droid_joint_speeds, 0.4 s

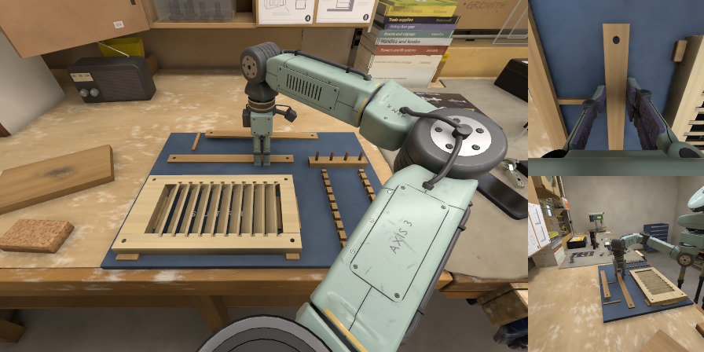R joints 50 110 -85 95 111 -93 -43, 739 6 33, 0 0 -100, -100 0 0, 31. Torso joints 600. Base. Head 0 44. Camera 238 0 434, 72 0 -69, 0 -100 0

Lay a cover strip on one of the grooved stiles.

[0.08, 0.07, 0.16, 0.08, 0.10, -0.11, 0.06, 0.85, -0.002, 0.000, 0.000, 0.000, 0.00, 0.00]
